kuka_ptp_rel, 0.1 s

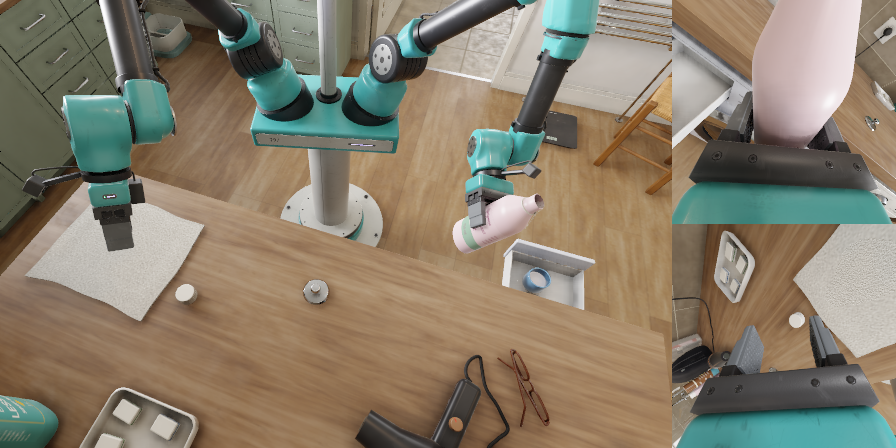R joints -5 23 104 -51 27 -83, 703 -295 367, 57 -2 -82, -69 -55 -47, 58. L joints 37 24 129 141 55 19, 548 413 235, 97 -1 -24, 9 -92 37, 62. Camera 982 107 913, -52 -4 -86, -8 100 0

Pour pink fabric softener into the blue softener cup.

L: PTP_REL {A1 -2.16, A2 -1.26, A3 0.61, A4 0.52, A5 -0.45, A6 -0.46}
L: GRIP(52.4)
